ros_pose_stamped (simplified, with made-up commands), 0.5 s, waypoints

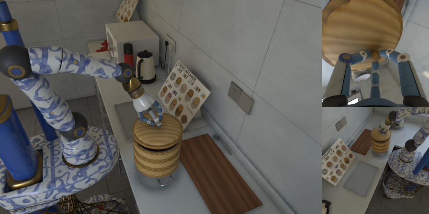R 384 -92 339, 44 -25 -86, 76 -41 50, 22, tips 0 -20 145, 18 9 145, -15 8 145. Base. Camera 121 -741 968, 31 72 -62, 93 -37 3
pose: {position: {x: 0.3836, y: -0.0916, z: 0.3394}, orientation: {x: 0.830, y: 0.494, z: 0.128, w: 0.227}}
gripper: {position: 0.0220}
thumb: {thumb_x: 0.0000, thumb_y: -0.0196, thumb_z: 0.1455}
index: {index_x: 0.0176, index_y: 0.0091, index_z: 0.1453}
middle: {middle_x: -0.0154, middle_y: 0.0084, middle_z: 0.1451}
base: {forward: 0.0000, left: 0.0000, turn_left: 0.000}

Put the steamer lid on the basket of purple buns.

pose: {position: {x: 0.3843, y: -0.0923, z: 0.3159}, orientation: {x: 0.832, y: 0.494, z: 0.126, w: 0.218}}
gripper: {position: 0.0074}
thumb: {thumb_x: 0.0000, thumb_y: -0.0086, thumb_z: 0.1405}
index: {index_x: 0.0056, index_y: 0.0001, index_z: 0.1383}
middle: {middle_x: -0.0064, middle_y: 0.0014, middle_z: 0.1400}
base: {forward: 0.0001, left: -0.0001, turn_left: 0.000}
